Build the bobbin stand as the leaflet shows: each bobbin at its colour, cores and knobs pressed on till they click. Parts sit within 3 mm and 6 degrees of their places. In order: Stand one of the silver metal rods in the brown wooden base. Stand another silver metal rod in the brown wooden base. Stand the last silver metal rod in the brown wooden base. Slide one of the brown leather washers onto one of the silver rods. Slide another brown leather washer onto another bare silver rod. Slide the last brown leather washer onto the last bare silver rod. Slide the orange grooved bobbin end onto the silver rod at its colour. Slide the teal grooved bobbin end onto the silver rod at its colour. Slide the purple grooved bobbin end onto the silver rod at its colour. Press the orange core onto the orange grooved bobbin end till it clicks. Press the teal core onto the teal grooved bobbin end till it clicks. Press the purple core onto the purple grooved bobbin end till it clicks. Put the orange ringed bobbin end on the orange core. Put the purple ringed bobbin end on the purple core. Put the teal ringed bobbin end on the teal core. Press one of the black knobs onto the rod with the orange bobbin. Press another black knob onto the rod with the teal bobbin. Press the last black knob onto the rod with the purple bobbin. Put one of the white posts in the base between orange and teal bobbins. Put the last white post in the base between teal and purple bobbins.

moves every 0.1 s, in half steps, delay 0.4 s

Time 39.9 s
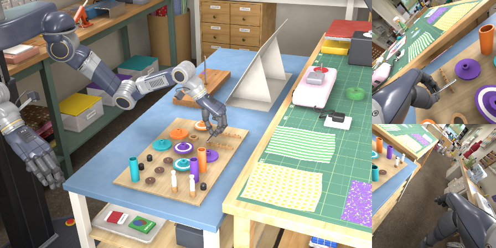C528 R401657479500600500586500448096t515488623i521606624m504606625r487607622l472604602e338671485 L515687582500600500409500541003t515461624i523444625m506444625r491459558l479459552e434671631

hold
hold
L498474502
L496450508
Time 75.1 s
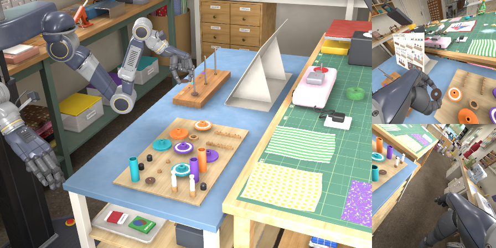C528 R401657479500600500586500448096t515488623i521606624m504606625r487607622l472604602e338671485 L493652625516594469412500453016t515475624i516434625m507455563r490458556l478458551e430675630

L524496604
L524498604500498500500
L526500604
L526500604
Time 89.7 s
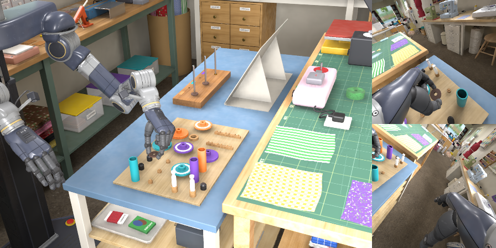C528 R401657479500600500586500448096t515488623i521606624m504606625r487607622l472604602e338671485 L469676541480594472420501560016t515476624i515433625m507456567r490459560l479460554e430675628

L528466604500476500500t501488497i501510497m500499498r500499498e498496538
L530464604500474500500e498494536
L530466604502474500500e500490534
L528468604502476500500t501490498l500500499e502490534
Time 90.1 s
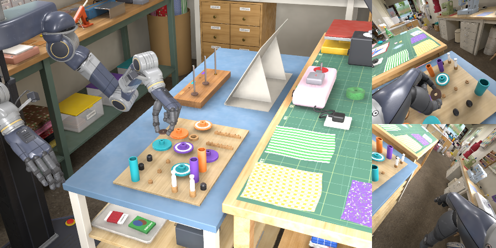C528 R401657479500600500586500448096t515488623i521606624m504606625r487607622l472604602e338671485 L476669563485594469411500545016t516476624i515434625m507455564r490458558l478459552e428676637

L528470604500476500500e502490534
L528472604500476502500t501492498i502509498r500499499e500488534
L528474604502476502500t500493499i501508499e500486534
L528476606502474500500t500496499i501504499r500500501l501500501e500486534
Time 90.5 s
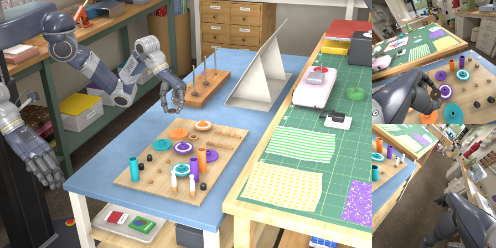C528 R401657479500600500586500448096t515488623i521606624m504606625r487607622l472604602e338671485 L482662583490594467404500529016t516475624i515434625m507455563r490457557l478458551e428674645

L530478606500474500500m500501502r500501502l501500502e500486534
L530480606500474500500l501501502e498484534
L528482604502474500500m500501503r500501502e498484532
L528484604502474500500e498484532
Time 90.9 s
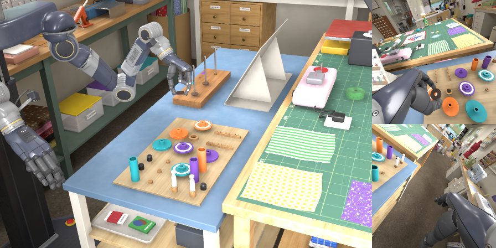C528 R401657479500600500586500448096t515488623i521606624m504606625r487607622l472604602e338671485 L488656606496594466401499511016t516475624i515434625m507455563r490457556l478458551e427672652

L530486606500474498500
L530488606500474498500
L528490606500474500500
L528492606502474500500i500506499l500500501
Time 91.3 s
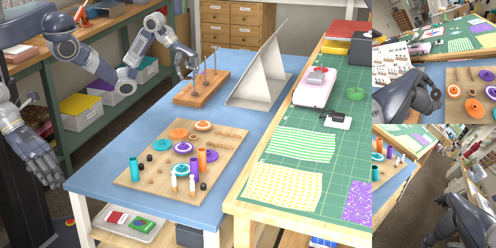C528 R401657479500600500586500448096t515488623i521606624m504606625r487607622l472604602e338671485 L496652632503594466401499488016t516476624i515433625m507456566r490458559l479459553e427668659

L528494606502474500500
L528496606500474498500t501494499i501507499e498476530
L530496604500474498500t500492499i501508499m500500499r500500499l500499499e498474530
L528498604502474500500t500491498i501509498m500499498r500499498l500499498
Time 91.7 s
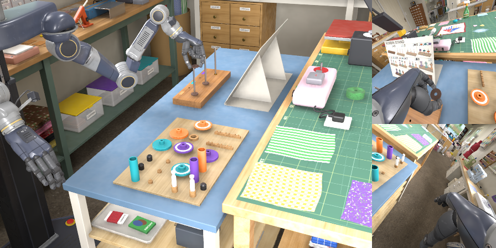C528 R401657479500600500586500448096t515488623i521606624m504606625r487607622l472604602e338671485 L503650652509594466404499472016t516476624i515433625m507456566r490458559l479459553e427664665

L528500606502474500500t501490498i502510497
L530500604500472498500t501489498i502511497m500499498r500499498
L530500604500472498500l500500499
L528500604502474498500
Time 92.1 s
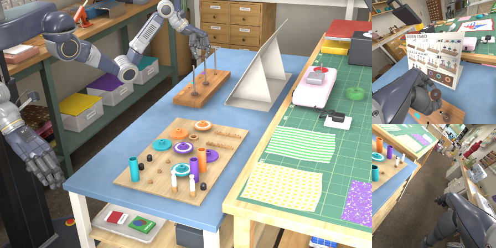C528 R401657479500600500586500448096t515488623i521606624m504606625r487607622l472604602e338671485 L510650679515594470412499452016t516475624i515434625m507456565r490458558l478459553e427658671

L528498604502474498500
L528500602502474498500
L527504592502476498500e513444515
L518518561502482498500e508468508
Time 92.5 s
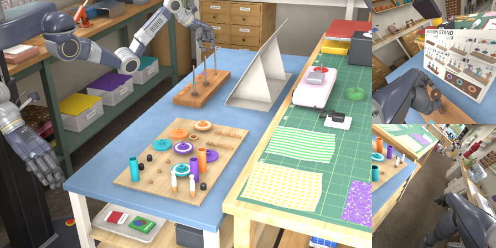C528 R401657479500600500586500448096t515488623i521606624m504606625r487607622l472604602e338671485 L517650699521594472422498437016t516475624i515434625m507455563r490457557l478459551e429650676

L508528531502490498500e502494504
L501522510e500508498
Lt501491498i501509498m500500499e500506498
L498498498t501494499i500505499
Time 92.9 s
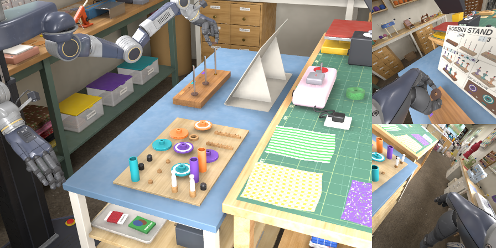C528 R401657479500600500586500448096t515488623i521606624m504606625r487607622l472604602e338671485 L523652720525594477434499425016t516475624i515434625m507455563r490457556l478459551e431639679

Lt501496499i500504499m499501501r500501501l501500501
L498498498m499501503r500501502l501501502
hold
L496498496m500500502
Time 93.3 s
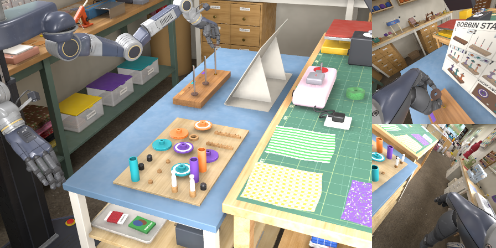C528 R401657479500600500586500448096t515488623i521606624m504606625r487607622l472604602e338671485 L524656723526594478436500423016t516475624i515434625m507455563r490457556l478459551e431640678

L496496496
hold
hold
hold
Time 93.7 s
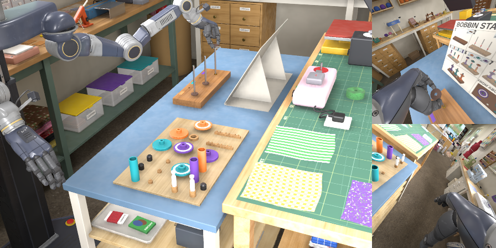C528 R401657479500600500586500448096t515488623i521606624m504606625r487607622l472604602e338671485 L524656723526594478436500423016t516476624i515433625m506456565r490458558l479460553e431641678

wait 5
L498504498
L498512498
L498518498
L496522498
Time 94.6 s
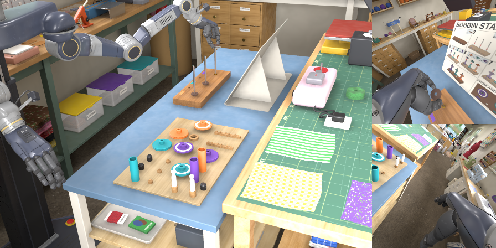C528 R401657479500600500586500448096t515488623i521606624m504606625r487607622l472604602e338671485 L524656722526594478436500423016t516476624i515433625m506456566r490458558l479460553e431641678

L496538498t499496499m500500501r500500501l500500501
L498558500
L498582500
L498594500
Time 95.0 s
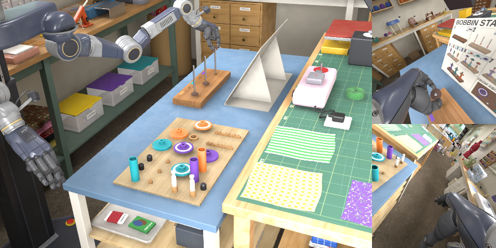C528 R401657479500600500586500448096t515488623i521606624m504606625r487607622l472604602e338671485 L524660722526594478436500423016t516476624i515433625m506456566r490458558l479460553e431643678

L496588500
L496570500
L498548498
L498532498
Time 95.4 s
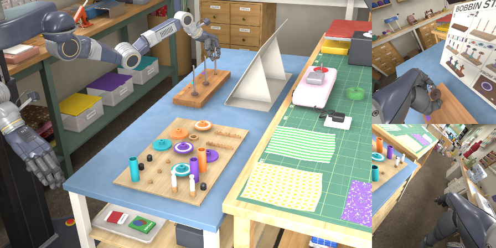C528 R401657479500600500586500448096t515488623i521606624m504606625r487607622l472604602e338671485 L524679722526594478436500423016t515476624i515433625m506456566r490458559l478460554e428651675

L498516500
hold
Lt501494499i501505499
Li501506499
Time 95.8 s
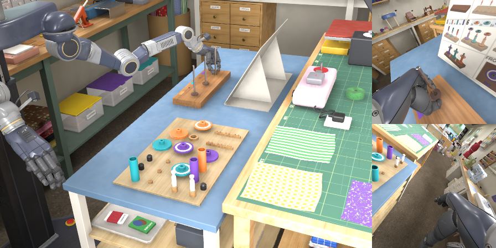C528 R401657479500600500586500448096t515488623i521606624m504606625r487607622l472604602e338671485 L524689722526594478436500423016t515476624i515433625m506456566r490458559l478460554e427656673

Lt501495499i501504499
Lt500498500i500501500
Lt500501500i500499500
Lt500502500i500498500
Lt500504500i500496500
Lt500505500i500495500
Lt499507500i499492500m500501503r500501503l500500502
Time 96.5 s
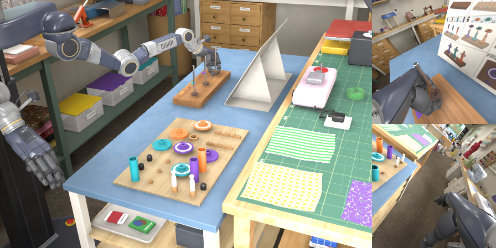C528 R401657479500600500586500448096t515488623i521606624m504606625r487607622l472604602e338671485 L524689722526594478436500423017t516477624i515433625m506456566r490458559l478460554e427655673

Lt499507500i499492500m500501505r500501504l500500503
Lt499506500i499493500m500500506r500501504
Li500495500r500501503
Lm500500503r500500502l500500502
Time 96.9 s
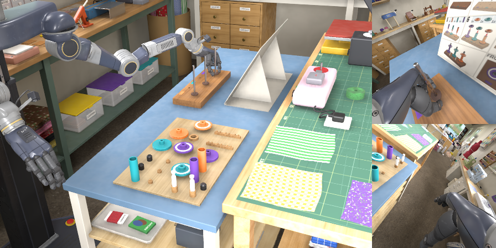C528 R401657479500600500586500448096t515488623i521606624m504606625r487607622l472604602e338671485 L524689722526594478436500423024t516481624i515428625m506456567r490458560l478460554e427655673

Lt500497500i501502500r500500502l501501503
L496494500t500491500i501508500m500500499r499500500l501501501
L492474504t501487499i501512499m500500497r500500497l501500498
L486450507t501488498i501511498m500500497r500500497
